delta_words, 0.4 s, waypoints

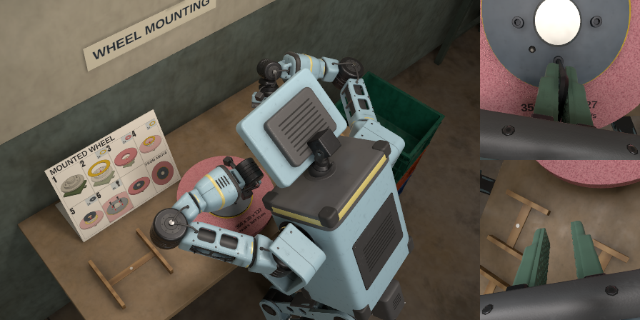R 197 1530 1253, 4 84 -54, -97 16 17, 24. L 91 1575 988, -11 97 22, 89 0 46, 6. Base. Camera 1733, 5 81 58, 100 -6 0

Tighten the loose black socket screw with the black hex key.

R right 0 L right 1 up 8 away 1 tipaway 0 close 6 B500500500
